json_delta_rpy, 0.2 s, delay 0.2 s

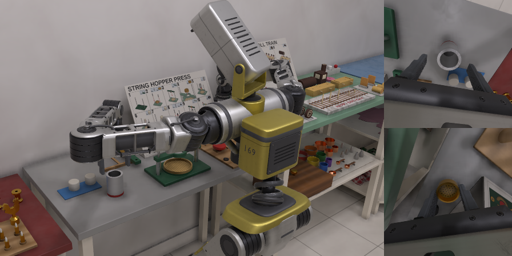R 537 -359 27, 0 1 -100, -70 71 0, 47. L 324 323 108, 0 0 -100, 1 100 0, 87. Base. Camera -841 935 854, 71 -57 -42, -62 -79 3

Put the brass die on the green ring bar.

{"right": {"position": {"x": -6.4, "y": 12.1, "z": 40.2}, "rotation": {"roll": 0.5, "pitch": 0.0, "yaw": 5.3}, "grip": 0.33}}
